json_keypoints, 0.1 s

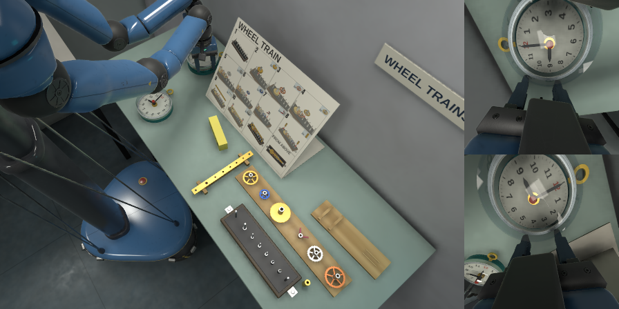R 528 150 56, -1 -1 -100, 96 -28 -1, 50. L 568 292 60, 1 1 -100, -96 27 -1, 50. Base. Camera 209 -672 955, 22 42 -88, 88 -48 -1
{"right": {"points": [529.4, 150.9, 175.5, 494.6, 159.5, 55.7, 562.0, 139.9, 55.3]}, "left": {"points": [567.1, 290.8, 179.8, 534.7, 301.0, 59.5, 601.9, 282.0, 60.0]}, "base": [0.0, 0.0, 0.000]}

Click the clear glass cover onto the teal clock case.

{"right": {"points": [530.0, 151.4, 166.7, 496.2, 161.1, 46.7, 563.3, 141.6, 46.6]}, "left": {"points": [566.8, 290.1, 169.0, 534.1, 299.8, 48.7, 601.0, 280.5, 49.2]}, "base": [0.0, -0.1, 0.000]}
